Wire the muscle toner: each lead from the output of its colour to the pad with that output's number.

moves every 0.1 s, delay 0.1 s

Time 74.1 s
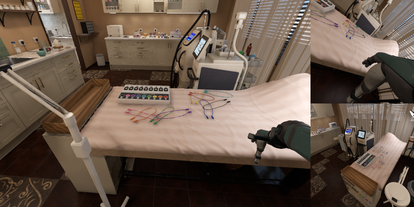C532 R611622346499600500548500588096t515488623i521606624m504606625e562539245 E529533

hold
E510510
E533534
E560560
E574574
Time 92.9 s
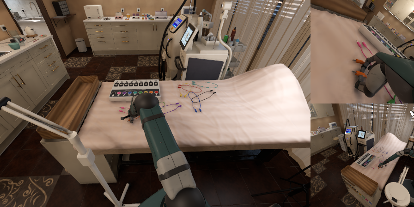C540 R454704433492600498473499596001t519534606i521555608m506544563e494589351 E469541

Rt500498500i500502500
Rt500495501i500504499
Rt500496500i500504500
Ri500503500
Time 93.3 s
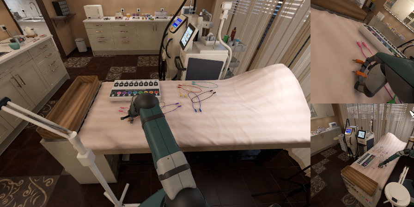C540 R454704434492600498473499596005t519531606i522558608m506544564e494589350 E469541

Rt500497500
hold
R500500500i500501500
R500499500
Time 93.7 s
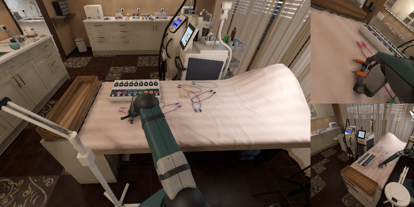C540 R454704433492600498473500596009t519528606i522560608m506544564e494589351 E469541

hold
R500499500t500501500i500503500m500500502
Rt499503500i498503500m500500506
Rm500499507
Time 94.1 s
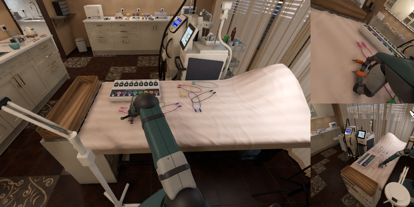C540 R454703433492600498473500596010t519528606i522561608m506544564e494589350 E469541

Rt499502500m500500506
Rt499505500i498495500m500500505
hold
Rt500504500i499495500
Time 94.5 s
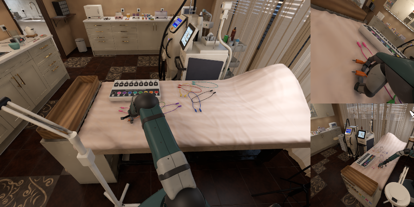C540 R454703433492600498473500596007t518531606i519563608m506543572e494589350 E469541

Rt501500500i500499500
Rt501501498i501497498
Rt500504497i501494496m500500497
Rt500507496i501492495
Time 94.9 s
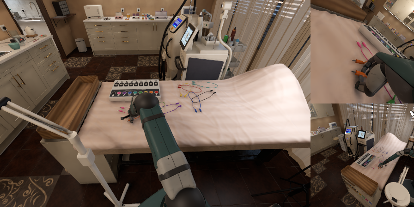C540 R454703433492600498473500596003t518533606i518559608m506543574e494589350 E469541

Ri501494497m500500497
Rt500507497i501493497m500500497
Rm500500497
Ri501492497m500500497
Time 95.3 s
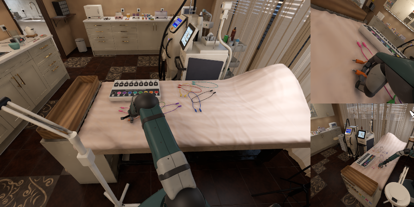C540 R454703433492600498473500596001t518535605i519558607m506543570e494589350 E469541

Rt501507497m500500497
hold
Rm500500497
hold
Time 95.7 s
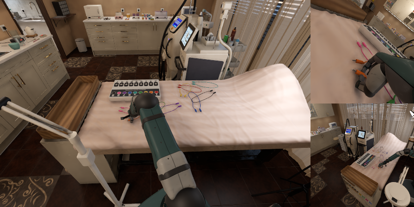C540 R454703433492600498473500596000t518535606i518557608m506543567e494589350 E469541

R500495500t500508496i502492495m500501497
R500487500
R500476500
R500466500500499499500
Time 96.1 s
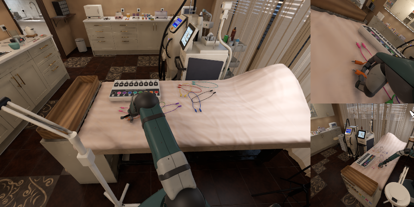C540 R454701433492600498473499596001t518535605i519557607m506544563e494587350 E469541

R498459501
R495453502500498498500
R491449503500496498500
R487448504500495498500
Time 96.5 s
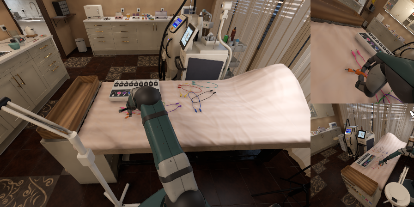C540 R453681434493600498470500595001t518535605i519557607m506544563e496574343 E469541

R485450506500495498500
R483450507500495498500
R481451507501495498500
R480451506501495498500
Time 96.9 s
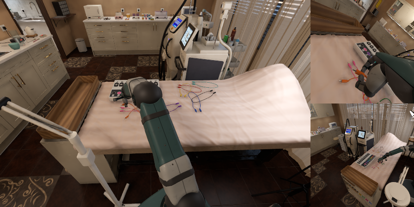C540 R447662436496600498464500593001t518535605i519557607m506544563e495569340 E469541

R481451505502495499500
R483450502503495499500
R484450498504496500500
R485450496505497502500
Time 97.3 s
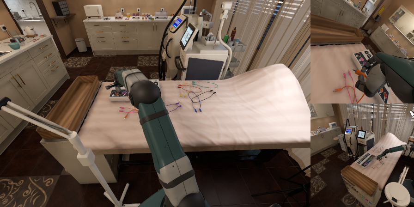C540 R439640438499600501457498590001t518535605i519557607m506544563e494566336 E469541

R486450493506497503500
R487450490507497503500
R488451488507497504500
R489452488508498504500
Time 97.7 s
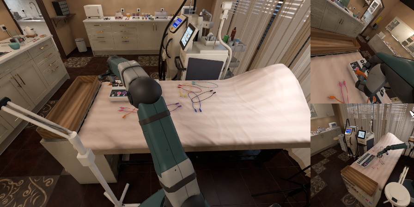C540 R433618436495599510453489587001t518535605i519557607m506544563e495560330 E469541

R492455491506498504500t500509497i501491495m500501500
R496459495
R498463499
R499467501500500500500
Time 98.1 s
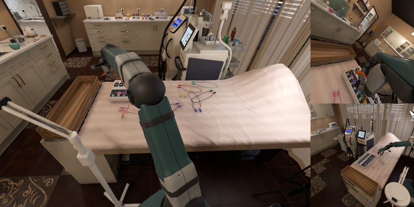C540 R430599432490598518451479585001t518535606i519557608m506545563e497554324 E469541

R500469501
R500470500
R500471500
R500471500
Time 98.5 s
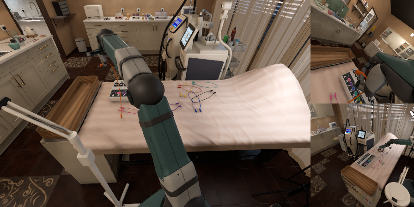C540 R429583432490598518451479585001t518535606i519557608m506545563e496556326 E469541

R500478500
hold
R501498500
hold
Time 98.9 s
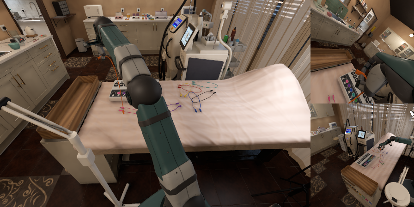C540 R429576432490598518451479585001t518535606i519557608m506545563e495557327 E469541

hold
hold
hold
R503499503501500500500
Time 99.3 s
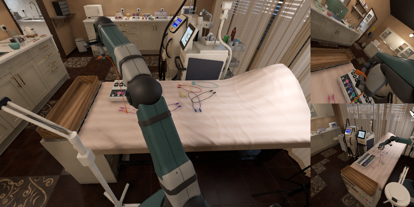C540 R430576432490598518451479585001t518535606i519557608m506545563e495557327 E469541

R508497506502501501500
R514494512503503502500
R519492517504504502500
R523494521504505502500
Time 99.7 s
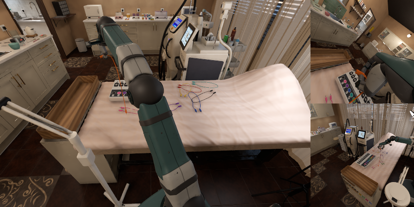C540 R433575435489597521453476585001t518535606i519557608m506545563e496557327 E469541

R524496523505505502500
R525497523505505502500
R524498522505505502500
R525499522505505502500
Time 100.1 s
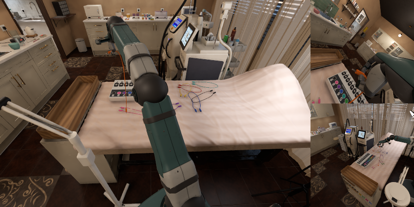C540 R442572445487595528460469586001t518536606i519557608m506545563e499558330 E469541

R525501522505505502500
R525501522506505502500
R524500522506504502500
R523500521505504501500
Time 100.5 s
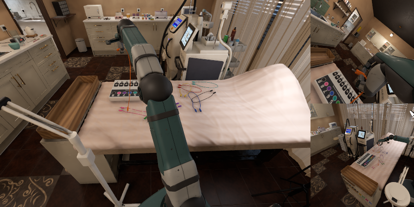C540 R453572455486592536468462586001t518536606i519557608m506545563e503558332 E469541

R522500520504504501500
R517500515503503501500
R511499510503502501500
R506499504
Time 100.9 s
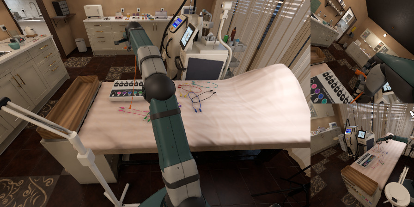C540 R461572463487590542473456586001t518536606i519557608m506545563e505561336 E469541

hold
hold
hold
hold
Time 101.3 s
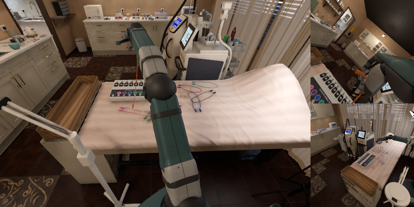C540 R463572464487589544474454585001t518536606i519557608m506545563e506561336 E469541

hold
hold
hold
hold
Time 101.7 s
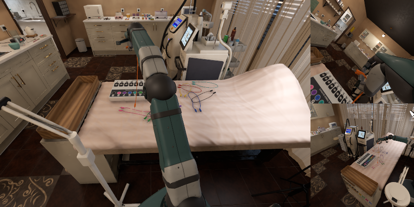C540 R463572464487589544474454585001t518536606i519557608m506545563e506561336 E469541

hold
hold
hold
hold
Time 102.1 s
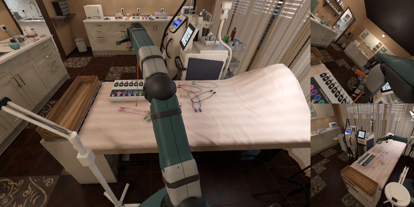C540 R463572464487589544474454585001t518536606i519557608m506545563e506561336 E469541

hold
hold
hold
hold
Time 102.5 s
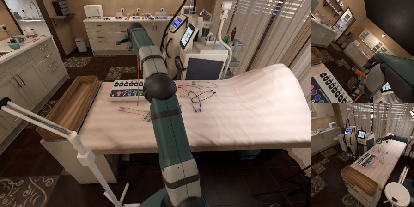C540 R463572464487589544474454585001t518536606i519557608m506545563e506561336 E469541

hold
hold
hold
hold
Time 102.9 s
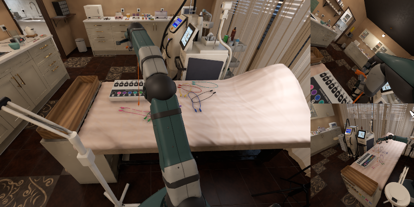C540 R463572464487589544474454585001t518536606i519557608m506545563e506561336 E469541

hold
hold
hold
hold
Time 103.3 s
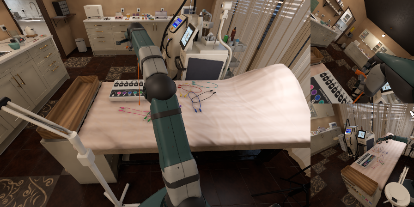C540 R463572464487589544474454585001t518536606i519557608m506545563e506561336 E469541

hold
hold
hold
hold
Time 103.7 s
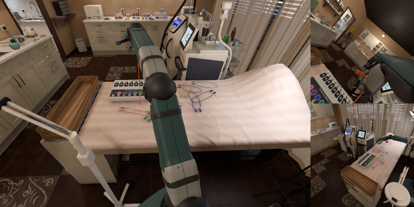C540 R463572464487589544474454585001t518536606i519557608m506545563e506561336 E469541

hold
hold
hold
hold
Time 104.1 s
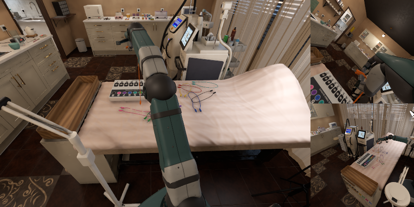C540 R463572464487589544474454585001t518536606i519557608m506545563e506561336 E469541

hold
Rt500508497i502490494
hold
hold
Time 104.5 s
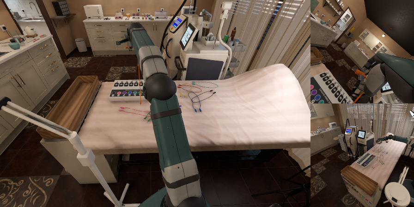C540 R463572464487589544474454585001t518535606i519557608m506545563e506561336 E469541

hold
hold
hold
hold
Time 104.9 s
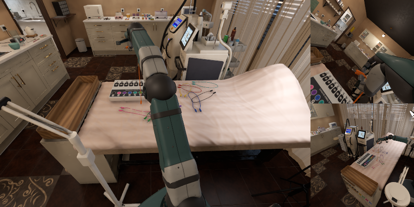C540 R463572464487589544474454585001t518535606i519557608m506545563e506561336 E469541

hold
hold
hold
hold
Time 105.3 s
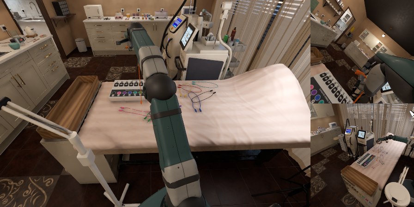C540 R463572464487589544474454585001t518535606i519557608m506545563e506561336 E469541

hold
hold
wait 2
R498508501498500499500
R495517501497499499500
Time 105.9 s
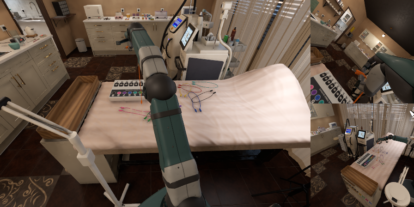C540 R463572464487589543474455585001t518535606i519557608m506545563e506561336 E469541

R487526501497498499500
R479529500497497499500
R469531497497496499500
R461532494496495499500
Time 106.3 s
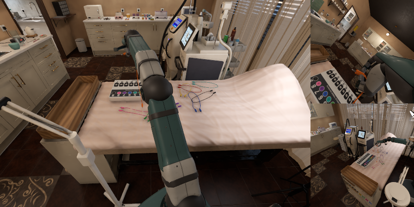C540 R456584464487591538470459586001t518535606i519557608m506545563e503563338 E469541

R458531491496494499500
R459532490496494498500
R463535489495494498500
R466539488494495497500
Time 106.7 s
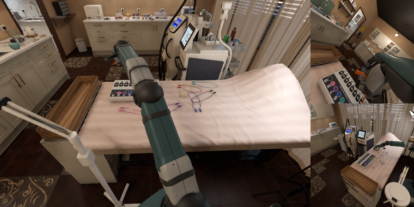C540 R439598460486594532462466586001t518535606i519557608m506545563e497569340 E469541

R471544487493496497500
R477546488493497497500
R482548489492497496500
R486549489492497496500
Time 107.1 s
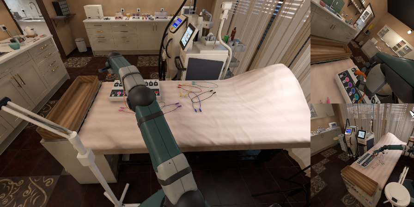C540 R427618455489597521455477586001t518535606i519557608m506545563e491575342 E469541

R488550488493498496500
R489550487493498496500
R488550486493498496500
R486549486494497497500
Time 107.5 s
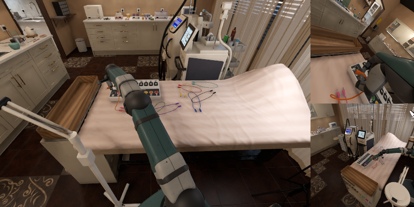C540 R422639449495599510451489587001t518535606i519557608m506545563e486582344 E469541

R484548483496497497500
R484547481496497498500
R483545480497496498500
R482546480498496499500
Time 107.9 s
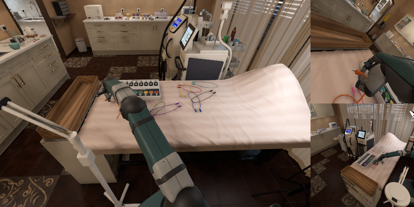C540 R416660441498600502447497585001t518535606i519557608m506545563e482589345 E469541

R482546481499496499500
R484547482499497499500
R488548486499498500500
R491549490499499500500
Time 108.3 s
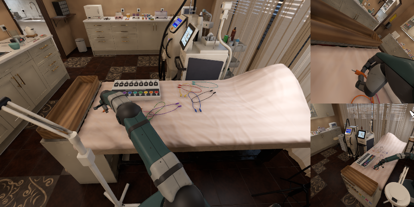C540 R409681434500600500442500582001t518535606i519557608m506545563e477596344 E469541

R495544495
R499537499
R500528500
R500520500
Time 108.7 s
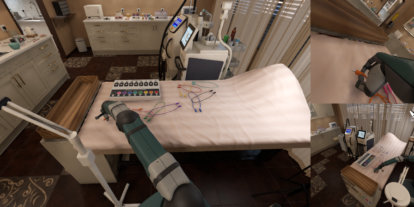C540 R407699432500600499442500581001t518535606i519557608m506545563e474608345 E469541

R500510500
hold
hold
hold
R500500500
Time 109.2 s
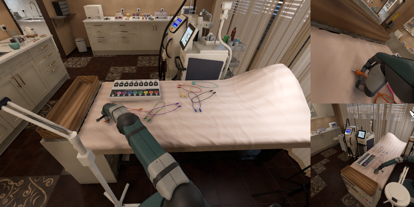C540 R407703432500600500442500581001t518535606i519557608m506545563e474612346 E469541

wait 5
Rt499506497i501492496
Rt500502499i500497499
Rt500499500i500501500
Rt500496501i500503500
Rt500495501i500505499
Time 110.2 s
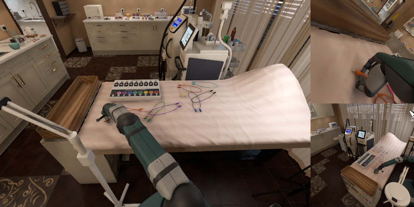C540 R407703432500600500442500581003t517534607i518558608m506545563e474612346 E469541

Rt498484500i498518499m500499505
Rt497483504i497522504m500500506
Rt498487503i497517504m500500506
Rt499492503m500500506
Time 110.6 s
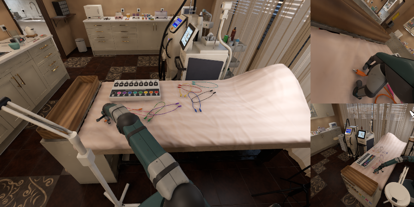C540 R407702432500600500442500581030t515516610i516579611m506545569e474612346 E469541

Rm500499505
Ri500502501
Rt499498500i500502501m500499502
Rt500498500
R500500500
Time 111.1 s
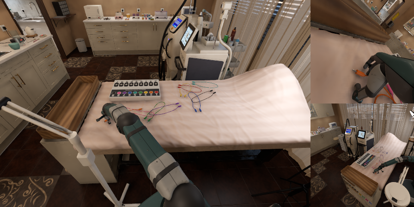C540 R407702432500600500442500581035t515512611i515581612m506543574e474612346 E469541

R500499500
R500498500
R500494500t501501500
R500488500t500501500i500499500
R501482500
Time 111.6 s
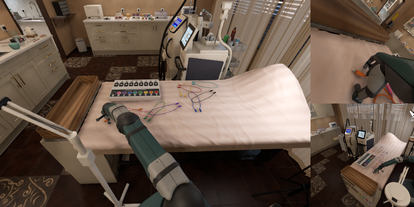C540 R407701432500600500442500581036t515512611i515582612m506543574e474611346 E469541

R504478500500499499500
R510477500501499499500
R520475501501500499500
R532475501501501498500
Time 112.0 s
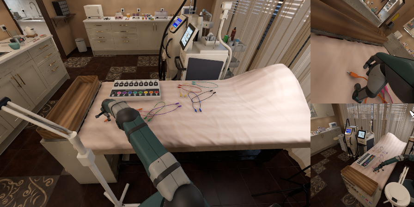C540 R409692432501600501441500581034t515513611i515581612m506543574e475602345 E469541

R542484501501501497500
R549493502501502497500
R552499502501503498500
R553500502501504498500
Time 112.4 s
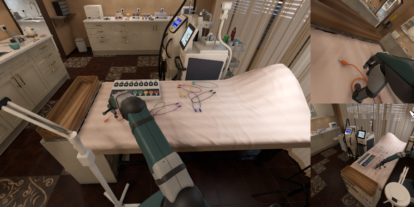C540 R429685432504600503443500582034t515513611i515581612m506543574e485585344 E469541

R553500502501504497500
R553500503501504497500
R554500503501504497500
R553499502501504497500
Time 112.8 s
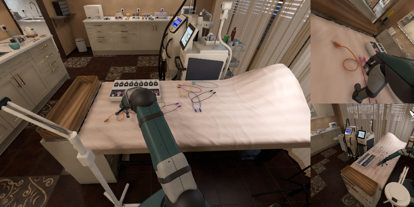C540 R449685433507600505448500585034t515513611i515581612m506543574e492579345 E469541

R553499502501504497500
R553500502501505497500
R553502503501505498500
R551504503501505497500
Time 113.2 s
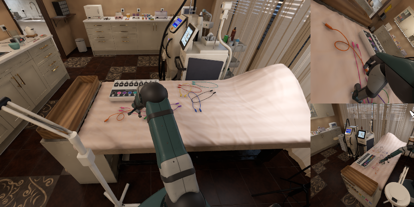C540 R472685434512599506454500589034t515513611i515581612m506543574e502573345 E469541

R543512502501504498500
R533520501501503498500
R521522501
R513519501
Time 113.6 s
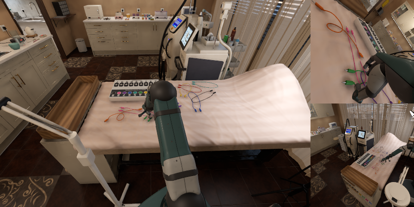C540 R491691435515599507460500591034t515513611i515581612m506543574e510575348 E469541

R506511500500500499500
hold
R501500500
hold
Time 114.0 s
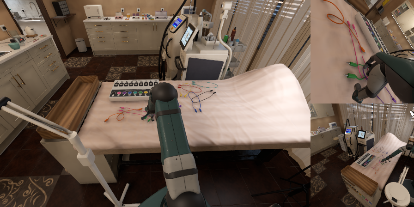C540 R493695435516598507460500591034t515513611i515581612m506543574e510576349 E469541

Rt501505496i501494495
Rt501506499i500498500
Rt501510499i501490498m500500498
Rt501503498i501497498m499500500
Rt501504497i501494496m500500501
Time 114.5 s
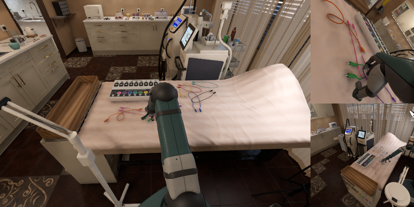C540 R493695435516598507460500591026t516519609i516577611m506543574e510576349 E469541

Rt501507495i502492495m500500499
Rt500501499i500498499m500500501
Ri500498500m500501500
Rt500498501i499503502m500500501
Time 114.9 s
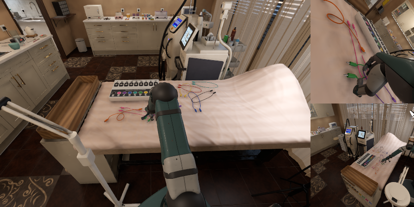C540 R493695435516598507460500591015t517525605i518568606m506543573e510576349 E469541

R500503499500502502500
R500507498499505504500
R500509497498506504500
R499509497498506504500
